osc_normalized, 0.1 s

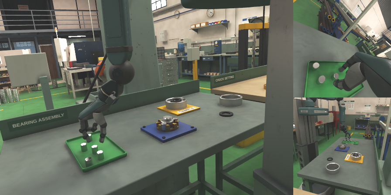R 280 450 55, 0 0 -100, 47 88 0, 17, tips 15 24 124, 15 70 126, 7 43 74. Base. Camera -348 425 318, 94 -24 -23, -27 -96 -9

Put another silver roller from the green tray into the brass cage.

[0.010, 0.017, -0.038, 0.001, 0.002, 0.016, 0.63, 0.000, 0.000, 0.000, 0.000, 0.000, 0.000, 0.000, 0.000, 0.000, 0.000, 0.000, 0.000]
